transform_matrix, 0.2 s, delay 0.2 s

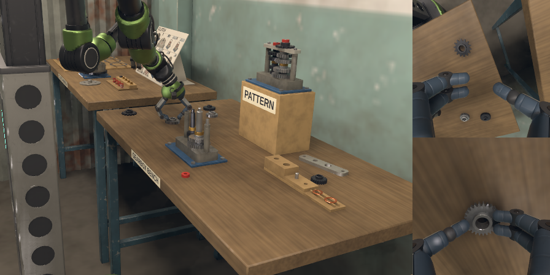R 433 259 12, 0 0 -100, -97 26 0, 32, tips 0 -25 130, 12 24 130, -12 24 130. L 368 482 176, 0 -1 -100, 47 88 -1, 33, tips 0 25 129, 12 -25 131, -12 -25 131. Base. Camera -224 -1330 529, 43 84 -32, 90 -44 3
right matrix: -0.256 -0.967 0.002 0.433 -0.967 0.256 -0.001 0.259 0.001 -0.003 -1.000 0.012; gripper: 0.032; thumb: 0.000 -0.025 0.130; index: 0.012 0.024 0.130; middle: -0.012 0.024 0.130
left matrix: -0.885 0.466 -0.005 0.368 0.466 0.885 -0.005 0.482 0.002 -0.007 -1.000 0.176; gripper: 0.033; thumb: 0.000 0.025 0.129; index: 0.012 -0.025 0.131; middle: -0.012 -0.025 0.131
base: 0.000 0.000 0.000

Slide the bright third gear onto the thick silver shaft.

right matrix: -0.256 -0.967 0.002 0.433 -0.967 0.256 -0.001 0.259 0.001 -0.002 -1.000 0.012; gripper: 0.018; thumb: 0.000 -0.019 0.130; index: 0.012 0.015 0.130; middle: -0.012 0.021 0.131
left matrix: -0.885 0.466 -0.005 0.368 0.466 0.885 -0.006 0.483 0.002 -0.007 -1.000 0.176; index: 0.012 -0.024 0.131; middle: -0.012 -0.024 0.131
